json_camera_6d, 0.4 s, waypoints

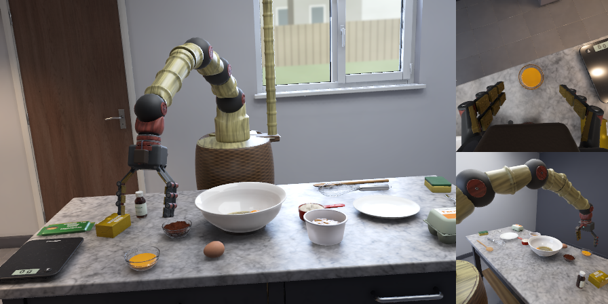R -215 161 1044, -4 99 -12, -96 0 28, 121. Camera 1401, -6 -97 -22
{"arm": {"position": [-0.215, 0.161, 1.044], "rotation": [-0.273, -0.127, -0.954, -0.961, 0.000, 0.275], "gripper": 0.121}}

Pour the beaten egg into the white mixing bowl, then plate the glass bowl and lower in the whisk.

{"arm": {"position": [-0.217, 0.194, 1.039], "rotation": [-0.274, -0.150, -0.950, -0.961, 0.005, 0.277], "gripper": 0.121}}
